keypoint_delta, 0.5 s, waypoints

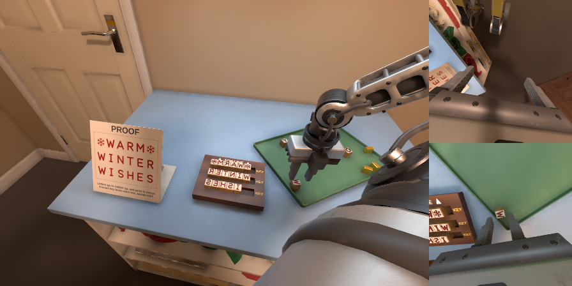R 229 412 316, -1 100 0, 100 1 -7, 32. L -298 197 -5, 0 100 0, -79 0 -61, 110. Base. Head -37 43. Camera 474, 0 68 73, 100 0 0

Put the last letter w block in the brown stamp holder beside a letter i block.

R498531499502501500502500500 B500500500
